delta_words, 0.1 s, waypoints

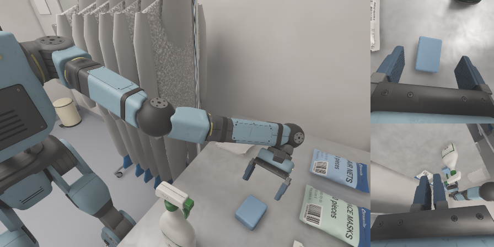R -285 168 42, 32 94 12, -37 0 93, 8. L 202 478 330, -53 67 -52, -70 0 72, 89. Camera 1447, -4 58 82, 100 6 0

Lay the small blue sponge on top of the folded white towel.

R down 1 away 1 tipaway 0 open 1 L left 10 down 28 near 11 tipaway 0
